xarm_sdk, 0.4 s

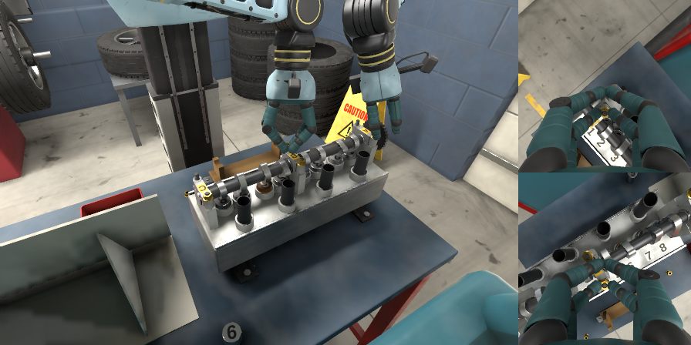R 439 58 193, 25 -15 -96, -50 -87 0, 0, tips 19 -7 128, 19 6 127, -19 12 130, -19 -12 130. L 485 261 193, 24 28 -93, 75 -66 0, 0, tips 19 7 128, 19 -6 127, -19 -12 131, -19 12 131. Base. Camera 800 -191 509, -66 35 -66, 47 89 0
right.set_servo_cartesian([438.9, 57.5, 193.4, 179.8, -16.9, -29.7])
right.set_gripper_position(0)
right.move_thumb(18.6, -7.4, 128.3)
right.move_index(18.6, 5.9, 127.4)
right.move_middle(-18.6, 11.8, 129.8)
right.move_ring(-18.6, -11.9, 130.4)
left.set_servo_cartesian([484.9, 261.1, 192.9, -179.8, -21.4, 48.9])
left.set_gripper_position(0)
left.move_thumb(18.6, 7.2, 128.3)
left.move_index(18.6, -5.8, 127.4)
left.move_middle(-18.6, -11.8, 130.5)
left.move_ring(-18.6, 12.3, 131.0)
base.move(0.0, 0.0, 0.0)

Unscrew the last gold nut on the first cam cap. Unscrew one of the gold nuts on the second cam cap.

right.set_servo_cartesian([439.1, 73.0, 193.4, 179.9, -16.9, 28.8])
right.move_thumb(18.6, -10.1, 129.2)
right.move_index(18.6, 8.1, 127.4)
right.move_middle(-18.6, 6.1, 127.9)
right.move_ring(-18.6, -5.1, 127.7)
left.set_servo_cartesian([470.9, 262.0, 196.0, -180.2, -30.6, 107.8])
left.set_gripper_position(22)
left.move_thumb(18.6, 11.1, 130.3)
left.move_index(18.6, -10.6, 129.6)
left.move_middle(-18.6, -6.9, 129.0)
left.move_ring(-18.6, 6.5, 129.1)
base.move(-0.1, 0.0, 0.0)
